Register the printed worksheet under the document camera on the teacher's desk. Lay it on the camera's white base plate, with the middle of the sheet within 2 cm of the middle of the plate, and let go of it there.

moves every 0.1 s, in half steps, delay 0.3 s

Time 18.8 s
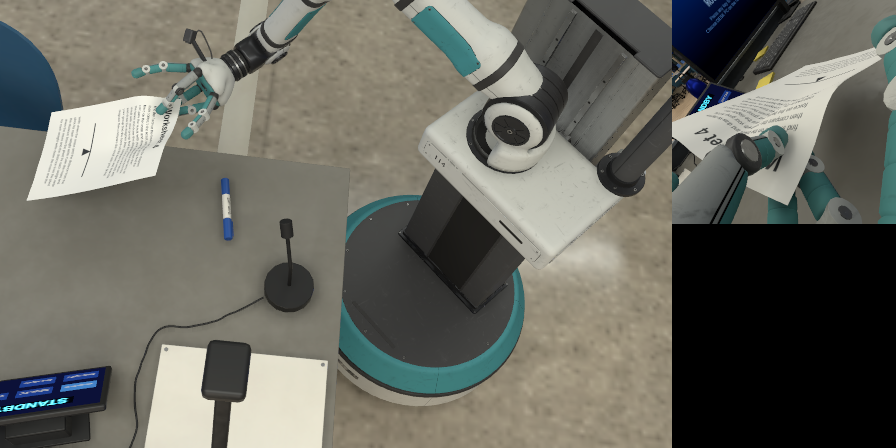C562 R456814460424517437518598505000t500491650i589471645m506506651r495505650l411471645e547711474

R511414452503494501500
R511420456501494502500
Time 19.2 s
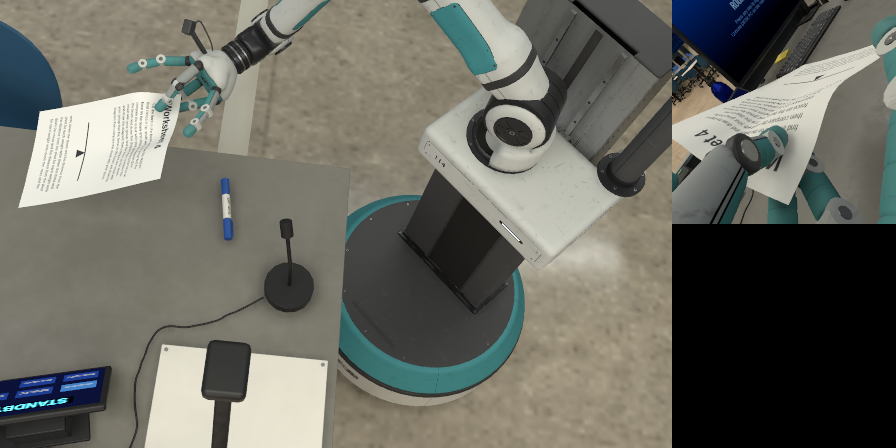C562 R458792447426518435517598508000t500491650i589471645m506506651r495505650l411471645e555695465

R505472484
R503490495500498500500
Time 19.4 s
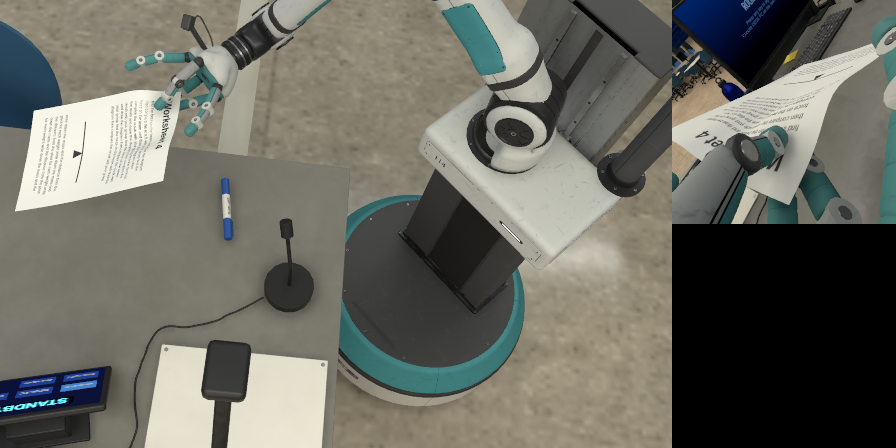C562 R459784443427518434517598508000t500491650i589471645m506506651r495505650l411471645e559690461

hold
hold
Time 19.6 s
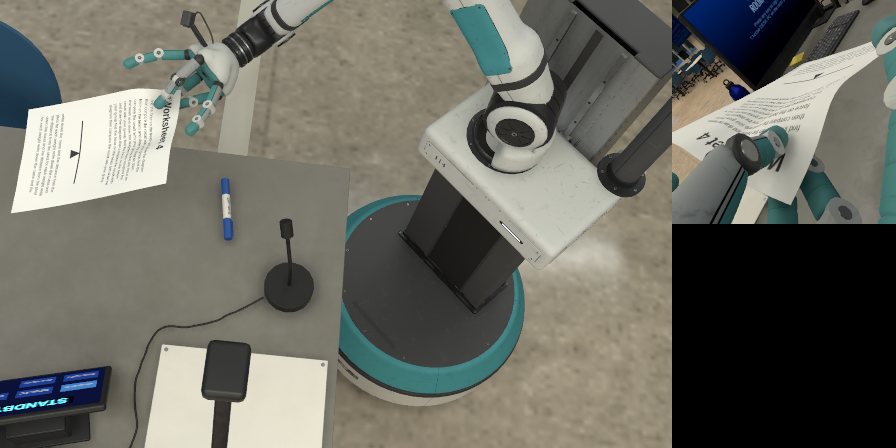C562 R460781441427518434516598508000t500491650i589471645m506506651r495505650l411471645e561688459

hold
hold
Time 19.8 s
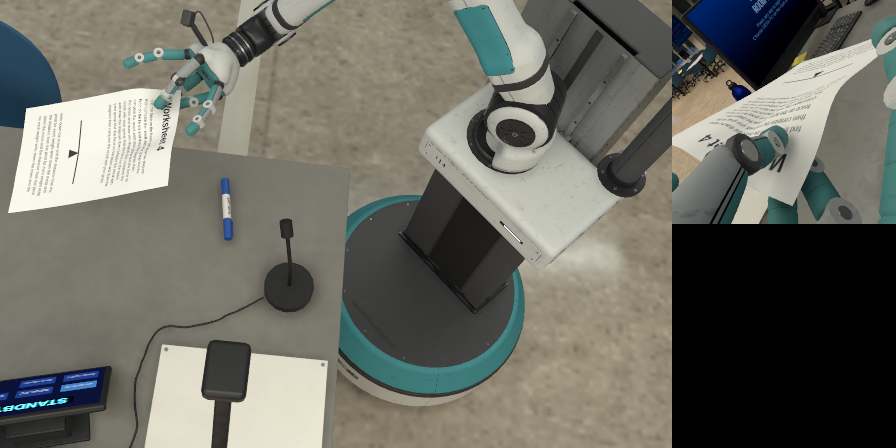C562 R460781441428518433517598509000t500491650i589471645m506506651r495505650l411471645e561688459

hold
R504498501
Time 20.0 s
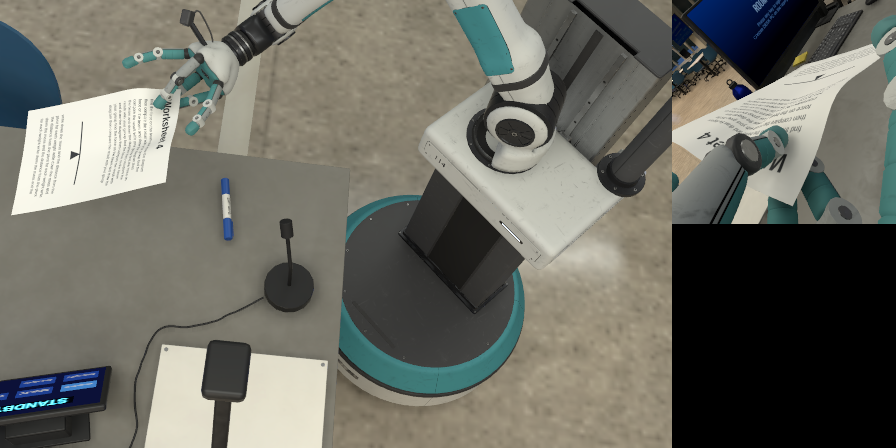C562 R460781441428518433517598508000t500491650i589471645m506506651r495505650l411471645e561688459

hold
hold
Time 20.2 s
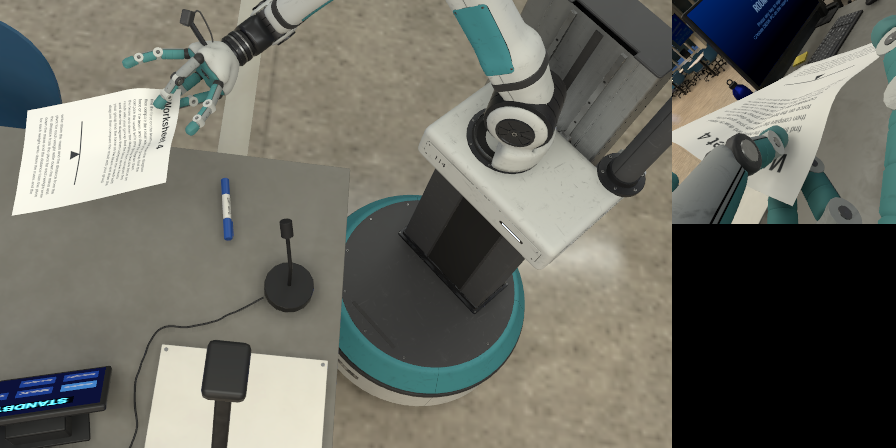C562 R460781441428518433517598508000t500491650i589471645m506506651r495505650l411471645e561688459

hold
hold
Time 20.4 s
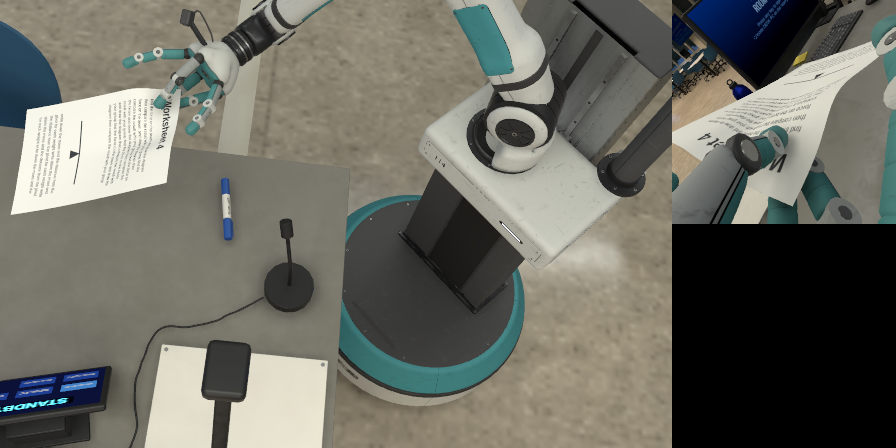C562 R460781441428518433517598508000t500491650i589471645m506506651r495505650l411471645e561688460

hold
hold
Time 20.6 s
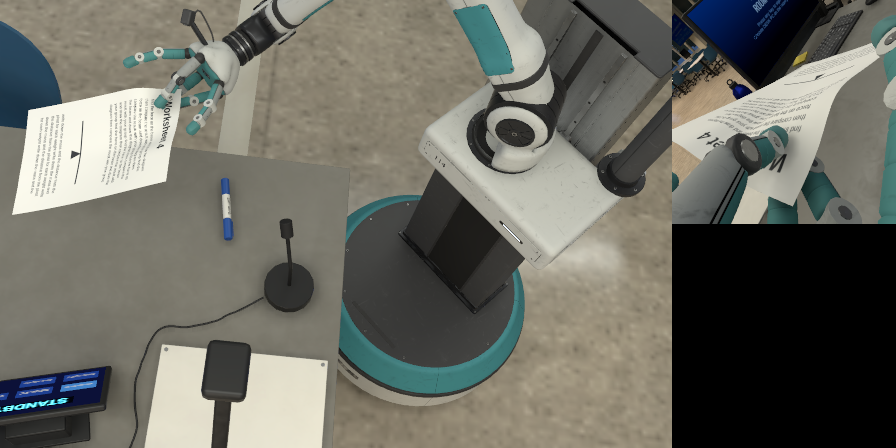C562 R460781441428518433517598508000t500491650i589471645m506506651r495505650l411471645e561688460

hold
R512500485
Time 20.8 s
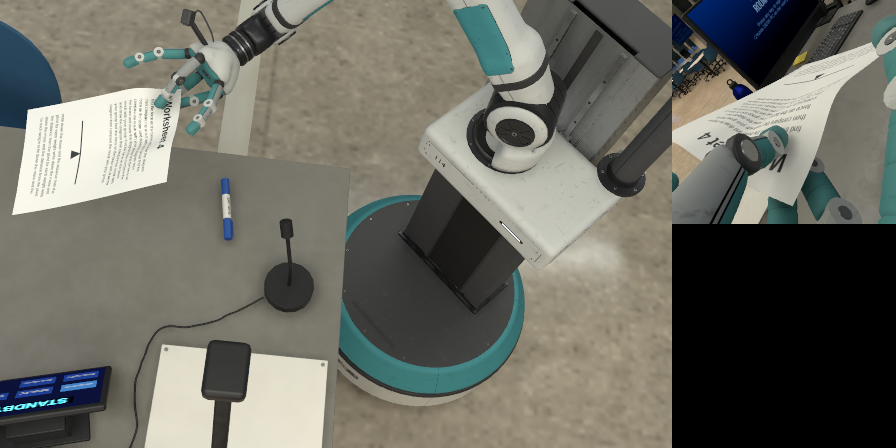C562 R460781441428518433517598508000t500491650i589471645m506506651r495505650l411471645e561688460

R523500469501500502500
R531504454503502501500
R538510443503502501500
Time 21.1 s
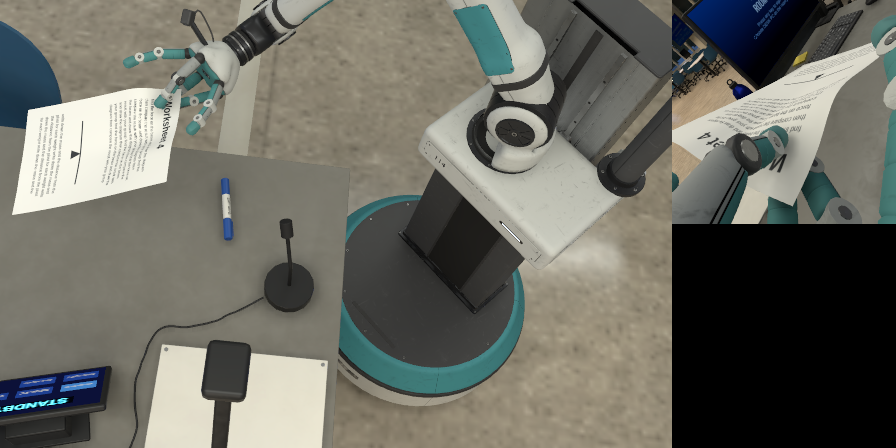C562 R461781440428518433517598508000t500491650i589471645m506506651r495505650l411471645e562688459

R545514428503500501500
R550516416504498501500
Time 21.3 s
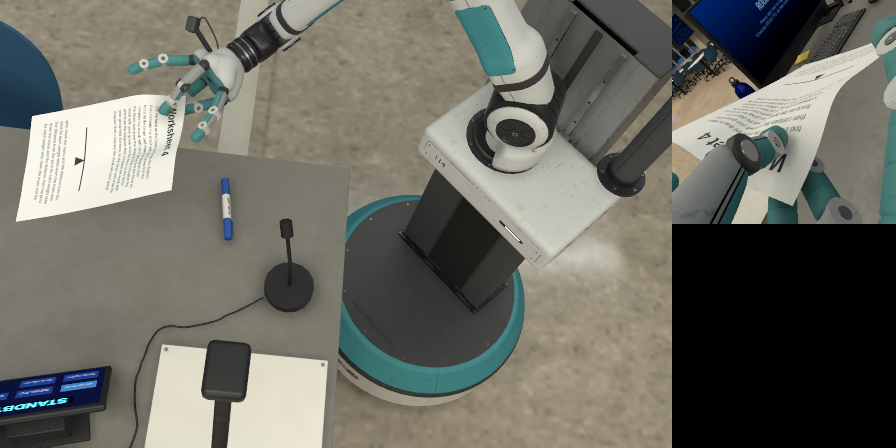C562 R464782435427518434516598509000t500491650i589471645m506506651r495505650l411471645e563686457

R555516412
R557514413502496499500
